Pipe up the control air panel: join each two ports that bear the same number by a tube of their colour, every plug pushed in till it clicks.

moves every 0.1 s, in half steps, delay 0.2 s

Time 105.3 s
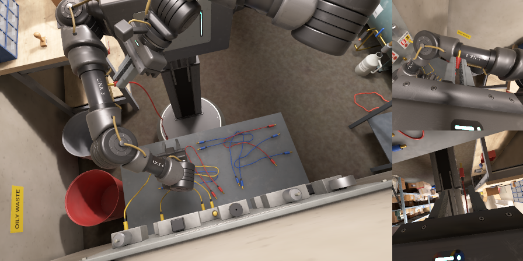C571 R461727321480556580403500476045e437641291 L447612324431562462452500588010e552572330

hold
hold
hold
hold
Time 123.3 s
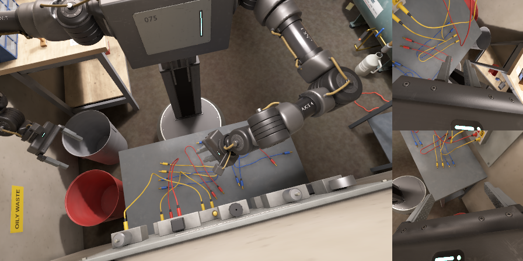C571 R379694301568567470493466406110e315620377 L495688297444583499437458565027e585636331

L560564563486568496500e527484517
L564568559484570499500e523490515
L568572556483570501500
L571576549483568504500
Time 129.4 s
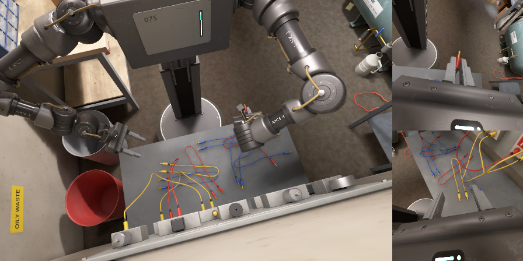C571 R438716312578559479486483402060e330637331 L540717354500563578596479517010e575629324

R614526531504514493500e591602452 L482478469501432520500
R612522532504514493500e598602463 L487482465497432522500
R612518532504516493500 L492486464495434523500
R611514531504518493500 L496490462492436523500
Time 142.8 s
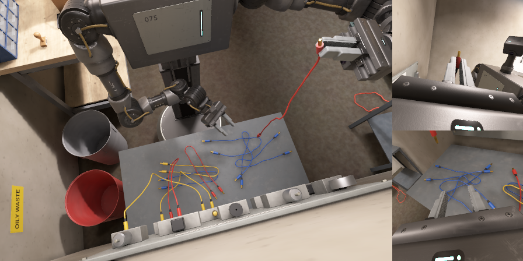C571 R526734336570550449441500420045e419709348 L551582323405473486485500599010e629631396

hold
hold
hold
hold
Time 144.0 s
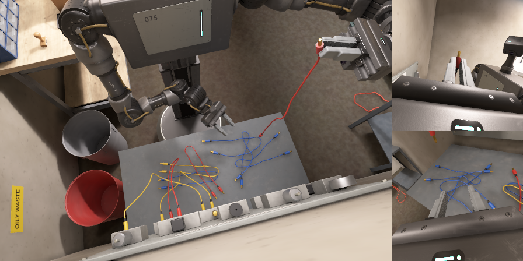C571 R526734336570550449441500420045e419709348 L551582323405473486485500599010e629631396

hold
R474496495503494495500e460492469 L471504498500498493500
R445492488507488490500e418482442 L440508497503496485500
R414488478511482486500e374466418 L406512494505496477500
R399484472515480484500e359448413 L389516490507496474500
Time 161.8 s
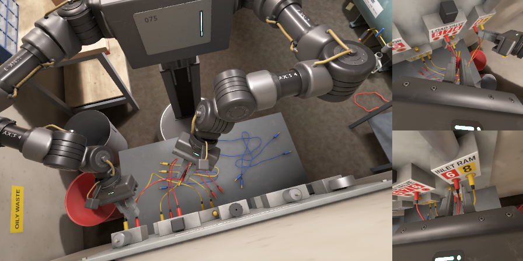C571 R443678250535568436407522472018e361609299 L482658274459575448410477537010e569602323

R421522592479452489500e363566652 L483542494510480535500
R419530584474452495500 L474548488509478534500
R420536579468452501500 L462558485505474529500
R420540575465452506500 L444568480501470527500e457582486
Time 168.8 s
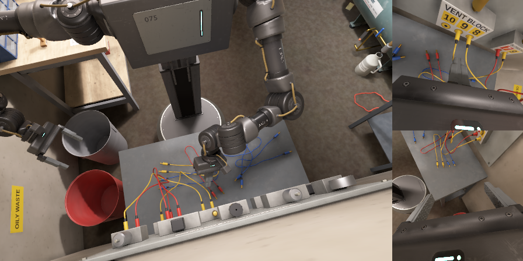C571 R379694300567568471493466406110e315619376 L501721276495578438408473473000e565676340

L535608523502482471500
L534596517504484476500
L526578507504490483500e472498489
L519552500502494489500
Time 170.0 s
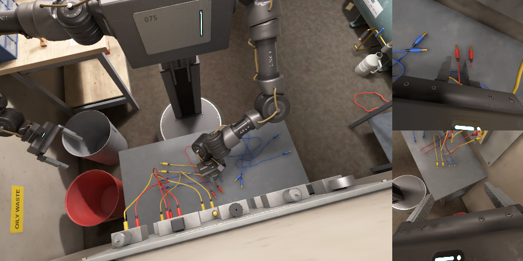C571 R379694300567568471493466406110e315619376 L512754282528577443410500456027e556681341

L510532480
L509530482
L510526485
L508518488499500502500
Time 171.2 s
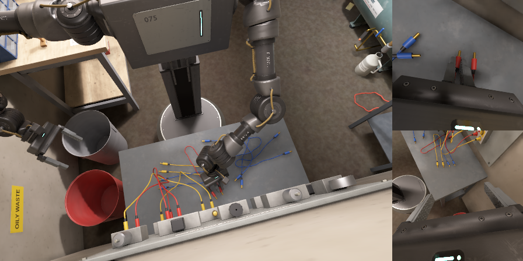C571 R379694300567568471493466406110e315619376 L515763275527583451413500451011e553681339

L495450516498508499500e527494503
L489440521493518500500e544488502
L483448527487528501500e555478500
L480462530484536502500
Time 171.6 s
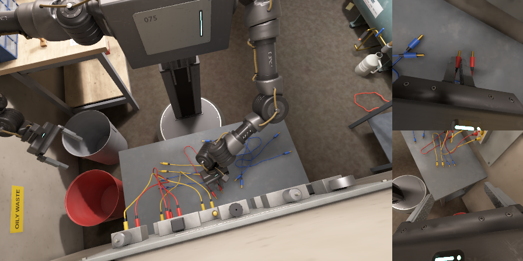C571 R379694300568568471493466406110e315619376 L514757277525582449411499454011e555680340

L479466529484538502500
L480464527484538502500
L478454526485538505500
L480434523487538506500e548414469
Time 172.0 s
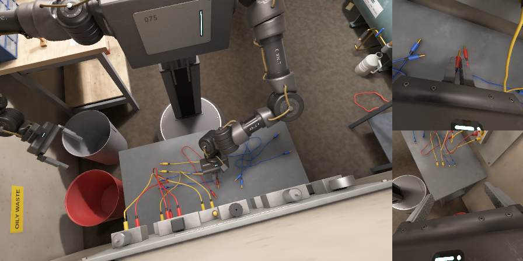C571 R379694300567568471493466406110e315619376 L510749282512577437403495476011e566675339

L481412519488536507500e547406471
L481392514491534506500e547408478
L482382510492532505500e546416487
L485380505495528504500e540424493
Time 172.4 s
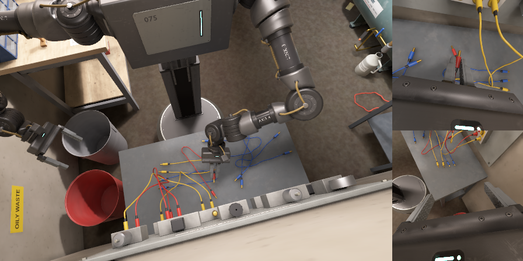C571 R379694300568568471493466406110e315619376 L507738286495572430400491498011e575660334

L484376502495526504500e533420493
L487378498495522504500e523414491
L488376497498520503500e516402486
L488378497499518502500e508394484
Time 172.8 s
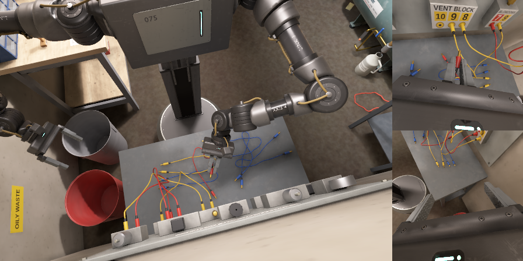C571 R379694300567568471493466406110e315619376 L504712288478568430403488519011e583644332

L488378497499518502500e505390492
L489380495499518502500e509392501
L490380493499516502500e509396508
L489378495499516502500e509394515
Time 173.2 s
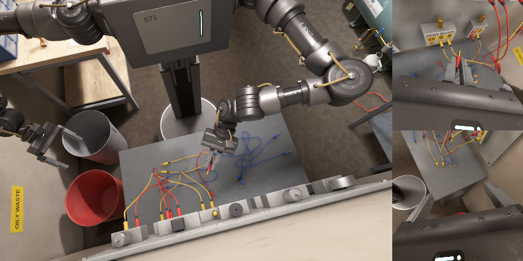C571 R379694300567568471493466406110e315619376 L501689288468567433406487532011e585625329

L488380497499514502500e507400519
L485378497500514500500
L481378497500516500500
L477380499500516500500
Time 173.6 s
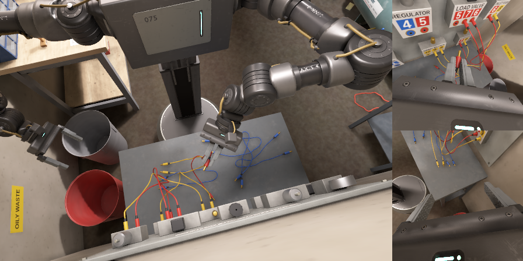C571 R379694300567568471493466406110e315619376 L499666287461566436410486541011e587605332

L474382500499514502500
L470382502499514502500e485422526
L465384503497514501500e481424526
L456382505497514501500e473424523
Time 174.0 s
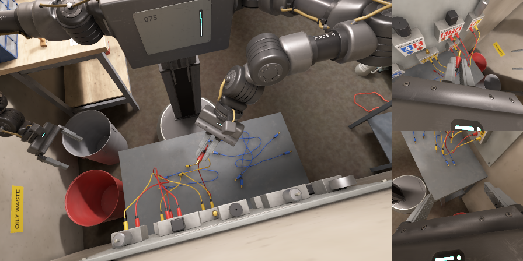C571 R379694300567568471493466406110e315619376 L495643287454566440414486550011e587589336

R502500504503502499500 L451388509497512498500
R516510515523508491500 L443390511497512498500
R535520527545518486500 L436396514497510498500
R561522520556526498500 L428404515496510499500
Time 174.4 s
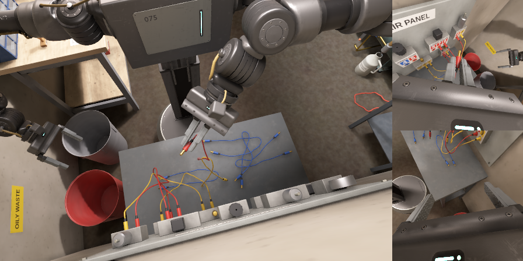C571 R379694301568568471492467406110e315619376 L487622288450565443419488557011e582575341

R580516505558530516460 L421412518494508498500
R592508486553526537460 L412422522492506497500e418436513
R595504476548520548460 L405428524493504496500e405436517
R594502468543514554460 L403434525493504496500e401442519
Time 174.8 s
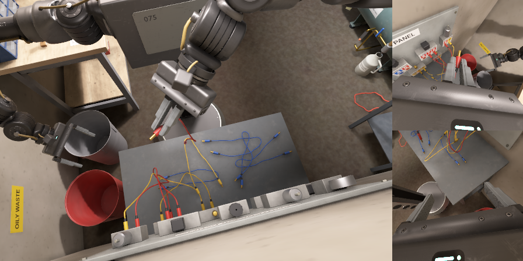C571 R389698304565574483478498402110e316620366 L474605291447564444422490562011e571563343

R590500468541512555460e625492274 L403438525493504496500e403452521
R592496472540514557466e660466282 L404440526492504497500e405454524
R592492479538514558500e691438305 L412442526492504497500
R592490491534514558500e712422339 L428452522494502498500
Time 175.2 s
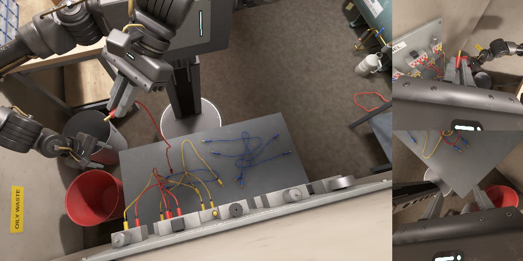C571 R409699298533594506463519409057e330622328 L453591297448563443424496565011e553552347

R591488499531516558500e723416373 L444460521494502498500
R586486508528520559500e728418410 L468476513
R581484515526522560500e729428441
R580484521524524559500e727444471
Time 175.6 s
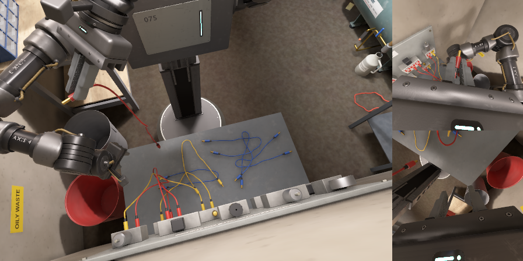C571 R425697296498596527446522419044e367609295 L440582301448562441425500566011e538545352

R582484527525528557500e720470492 L503500499
R586484532525530554500e709492512
R589484536525530550500e701510528
R583488535520522535500e661512535
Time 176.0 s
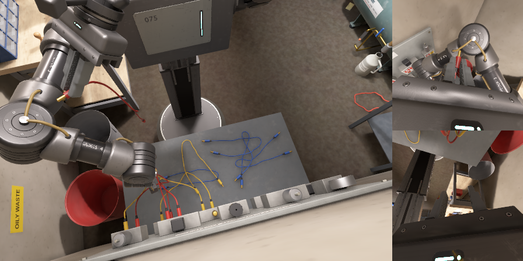C571 R441694299469584546427510433044e410598287 L440582301448561441425500566011e536545353

R567492529513514520500
R538496518506506509500
R515498510
hold
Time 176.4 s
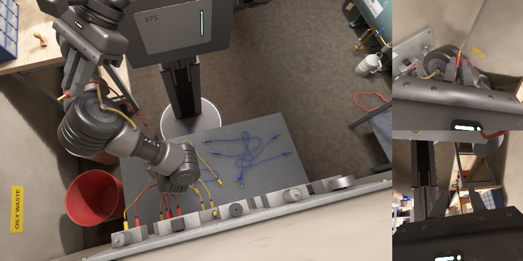C571 R456692305460569560417500444044e441600292 L440582301448561441425500566011e536545352

hold
hold
hold
hold
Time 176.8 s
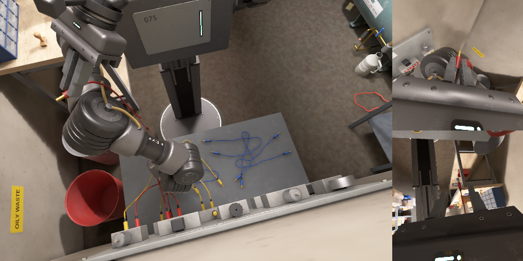C571 R456692306459569560417500444044e444601293 L439582301448561441425500566011e536545352

R500500500
hold
hold
hold
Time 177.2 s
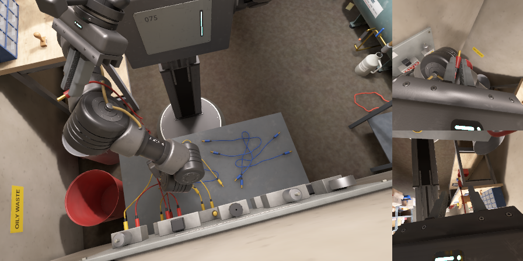C571 R456692306459569560417500444044e444601293 L440582301448561441425500566011e536545352

hold
hold
hold
hold
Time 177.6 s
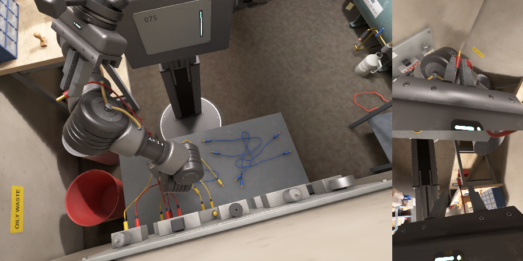C571 R456692306460569560417500444044e444601293 L439582301448561441425500566011e536545352

hold
hold
hold
hold
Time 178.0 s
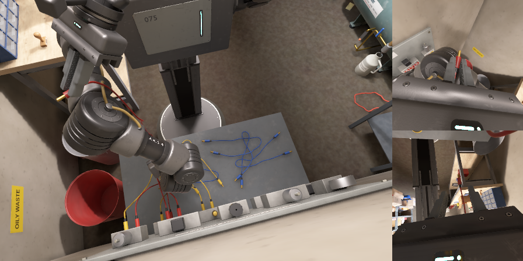C571 R456692306460569560417500444044e444601293 L439582301448561441425500566011e536545352

hold
hold
hold
hold
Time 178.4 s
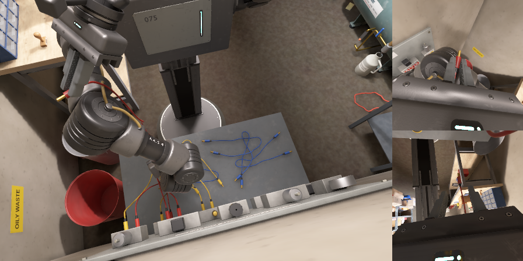C571 R456692306460569560417500444044e444601293 L439582301448561441425500566011e536545352

hold
hold
hold
hold
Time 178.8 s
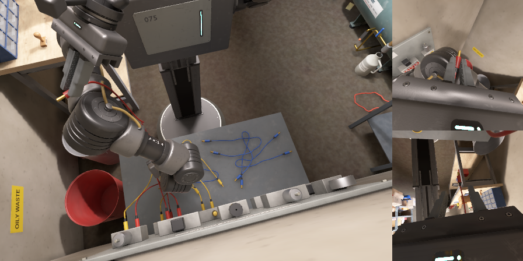C571 R456692306460569560417500444044e444601293 L439582301448561441425500566011e536545352

hold
hold
hold
hold
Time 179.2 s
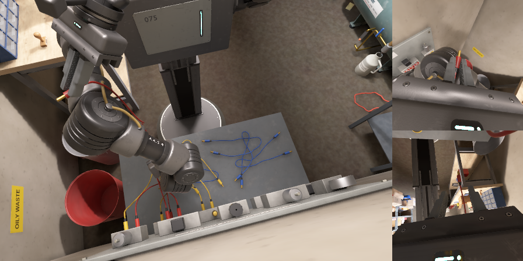C571 R456692306460569560417500444044e444601293 L439582301448561441425500566011e536545352

hold
hold
hold
hold
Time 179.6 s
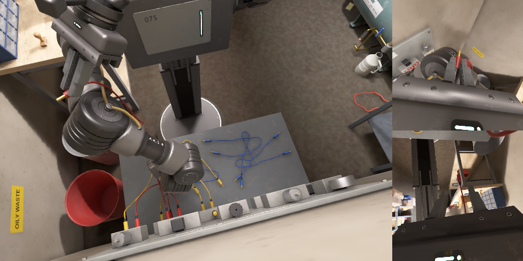C571 R456692306460569560417500444044e444601293 L439582301448561441425500566011e536545352

hold
hold
hold
hold
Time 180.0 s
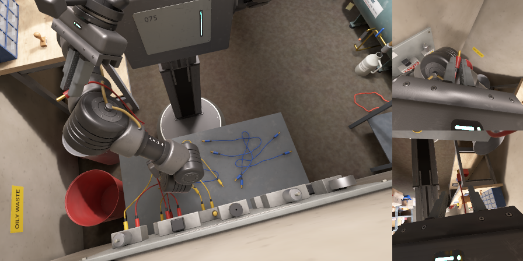C571 R456692306460569560417500444044e444601293 L439582301448561441425500566011e536545352

hold
hold
hold
hold
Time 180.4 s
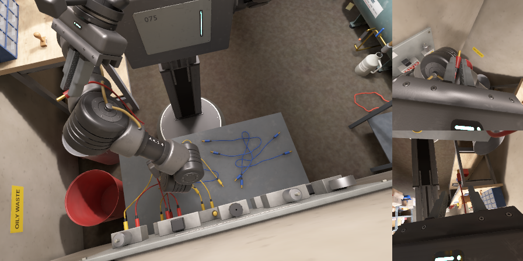C571 R456692306460569560417500444044e444601293 L439582301448561441425500566011e536545352

hold
R487524513
R473548528
R462564540
R462560540
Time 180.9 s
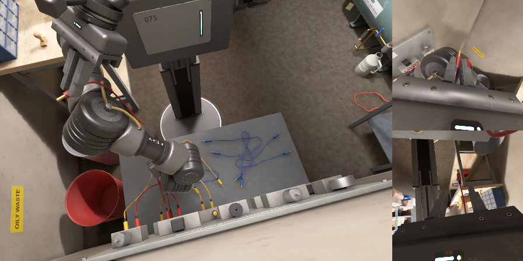C571 R456693306459569560417500444044e443601293 L439582301448561441425500566011e536545352

R469550537
R480536530
R491518518
R497506508
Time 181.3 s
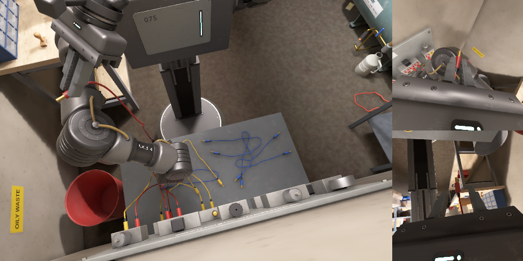C571 R449704313460569560417500444044e434610288 L439582301448561441425500566011e536545352

hold
R500500500500500500460
R500500500500500500460
R500500500500500500460
